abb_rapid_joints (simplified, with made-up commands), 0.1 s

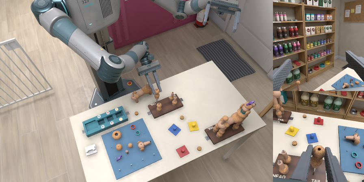R joints 80 -9 -125 108 -145 103 142, 532 69 1002, 75 -16 -64, -21 -98 0, 28. L joints 18 41 25 106 -73 76 -33, 594 390 1338, 58 -81 -7, -80 -59 13, 128. Torso joints 910. Base. Camera 1036 -337 2018, -48 26 -84, 58 81 -8
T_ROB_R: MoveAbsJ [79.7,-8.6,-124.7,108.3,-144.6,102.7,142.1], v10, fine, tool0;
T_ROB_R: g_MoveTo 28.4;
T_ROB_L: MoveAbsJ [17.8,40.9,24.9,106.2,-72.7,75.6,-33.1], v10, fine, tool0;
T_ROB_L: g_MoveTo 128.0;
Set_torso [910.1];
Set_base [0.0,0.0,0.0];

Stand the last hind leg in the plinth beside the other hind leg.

T_ROB_R: MoveAbsJ [79.3,-8.7,-125.1,107.8,-145.0,102.4,142.2], v20, fine, tool0;
T_ROB_R: g_MoveTo 18.6;
Set_base [-0.2,0.2,0.0];
